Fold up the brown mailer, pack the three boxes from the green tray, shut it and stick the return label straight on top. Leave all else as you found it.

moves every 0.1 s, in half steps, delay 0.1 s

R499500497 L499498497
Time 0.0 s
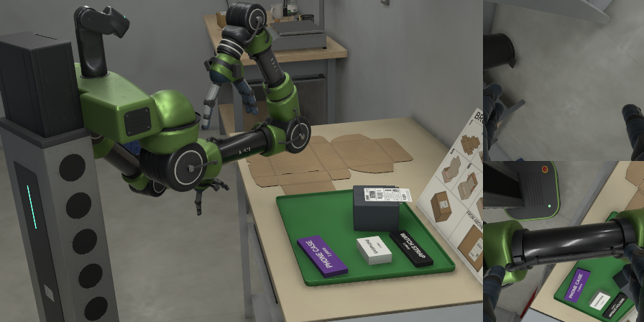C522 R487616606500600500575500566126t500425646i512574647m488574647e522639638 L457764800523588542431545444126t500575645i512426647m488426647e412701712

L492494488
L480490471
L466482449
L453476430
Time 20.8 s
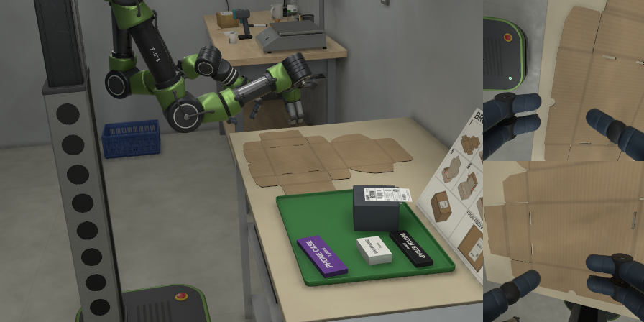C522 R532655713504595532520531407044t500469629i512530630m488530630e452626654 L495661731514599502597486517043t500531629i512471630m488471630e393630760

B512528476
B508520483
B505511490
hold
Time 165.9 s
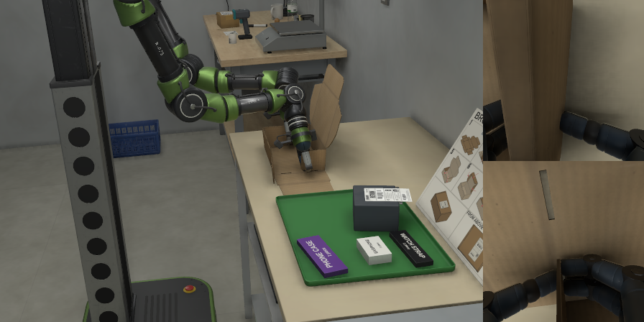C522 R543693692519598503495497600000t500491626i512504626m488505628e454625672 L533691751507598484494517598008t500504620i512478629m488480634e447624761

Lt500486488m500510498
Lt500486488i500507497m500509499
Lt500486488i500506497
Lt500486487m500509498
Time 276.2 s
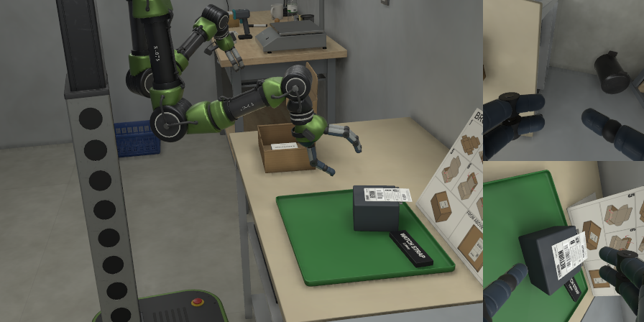C522 R559652615571569486565428476079t500451646i512547647m488547647e448625635 L490637811538592509477500597035t500526629i512474630m488475631e415625740

R563502414536616496500
R560504417538616494500
R556504418541614493500
R553506420543614493500
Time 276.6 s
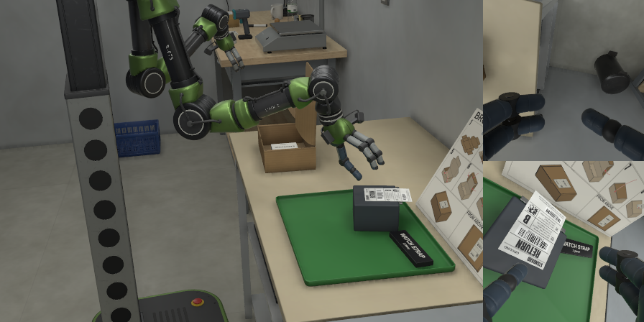C522 R571653599551574456526439426079t500451646i512547647m488547647e464623631 L490637811538592509477500597035t500526629i512474630m488475631e415625740

R551506421545612492500
R546506422547612492500
R544506424549610491500
R542506425553610492500
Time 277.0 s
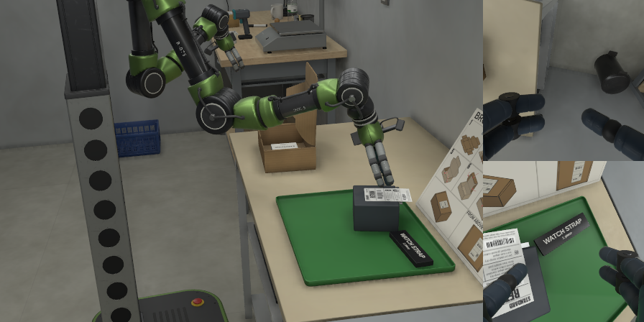C522 R580655585521586453465462414079t500451646i512547647m488547647e480618624 L490637811538592509477500597035t500526629i512474630m488475631e415625740

R539508427556608490500
R535508428558606491500
R530510433557602493500
R523508444549584493500
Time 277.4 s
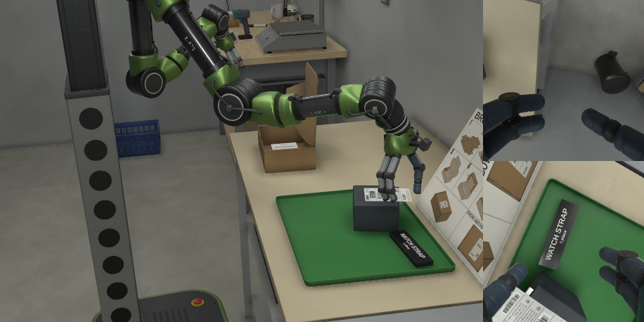C522 R587657572501598479415490448079t500451646i512547647m488547647e492609614 L490637811538592509477500597035t500526629i512474630m488475631e415625740

R518506457536562494500
R508502475519536496500
R502498490509516498500
hold
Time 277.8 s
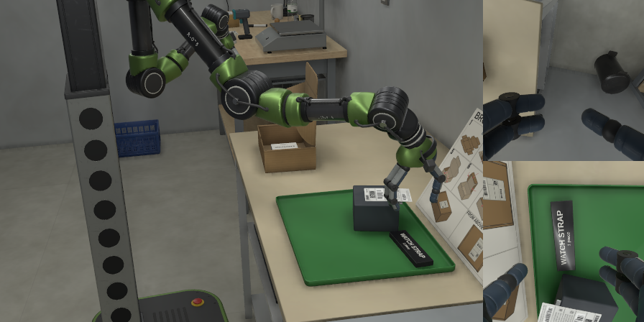C522 R590659565500600501402500481079t500451646i512547647m488547647e498603605 L490636811538592509477500597035t500526629i512474630m488475631e415625740

hold
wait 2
R498498502
R497498503
hold
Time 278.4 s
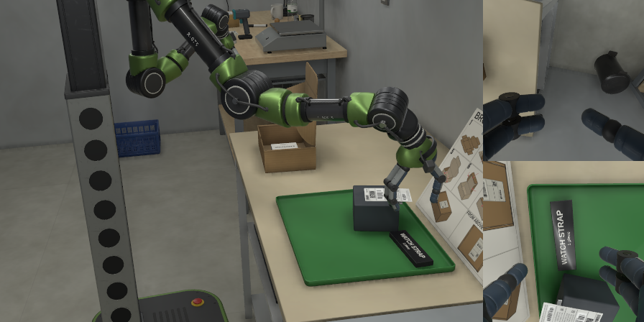C522 R590658565500600501402500482079t500451646i512547647m488547647e498602605 L490637811538592509477500597035t500526629i512474630m488475631e415625740

hold
R497496503
hold
hold
hold
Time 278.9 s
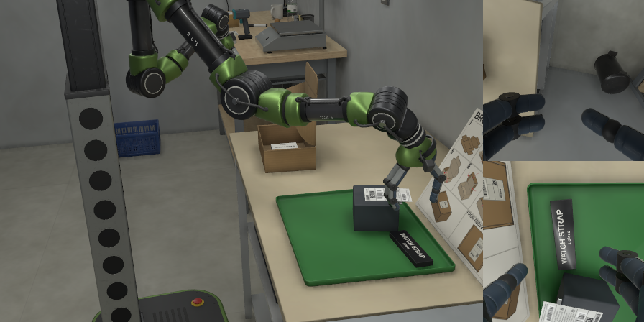C522 R590658566500600501402500481079t500451646i512547647m488547647e497603605 L490637811538592509477500597035t500526629i512474630m488475631e415625740

R496514501t500505500i500495500m500495500
R496532501
R496554501t500505500
R496568501
R496576501498500500500t500508500i500494500m500494500
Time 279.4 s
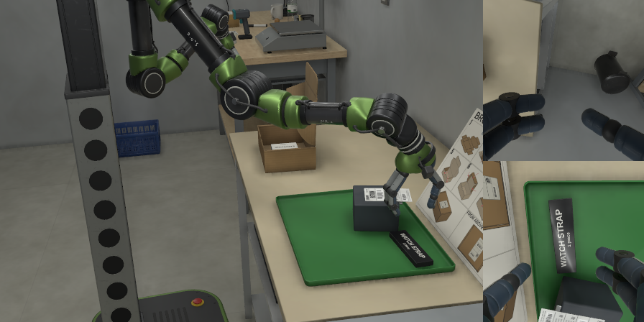C522 R590663566500600501402500481070t500456646i512543647m488543647e497603605 L490637811538592509477500597035t500526629i512474630m488475631e415625740

R496578501t500503500i500498500m500498500
R498578502t500499500i500501500m500501500
R498576502i500502500m500502500
R498562502
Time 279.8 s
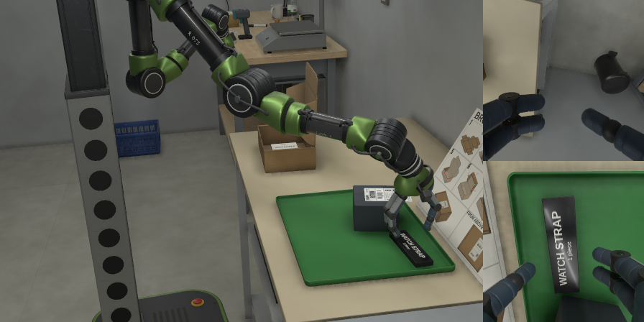C522 R589678566500600500402500481064t500460646i512540647m488540647e499601604 L490637811538592509477500597035t500526629i512474630m488475631e415625740

R498544502
R498524502
hold
hold
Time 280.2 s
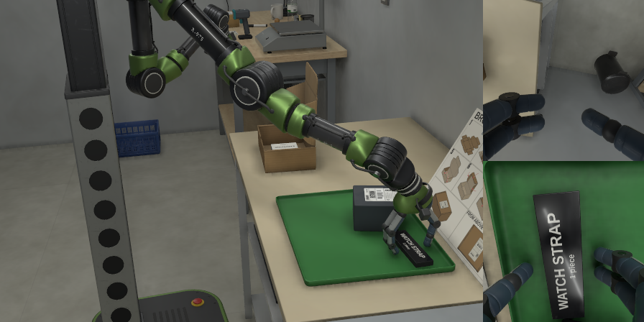C522 R589688566500600500402500481067t500457646i512541647m488541647e504596602 L490637811538592509477500597035t500526629i512474630m488475631e415625740

hold
hold
Rt500505500i500495500m500495500
hold
Rt500505500
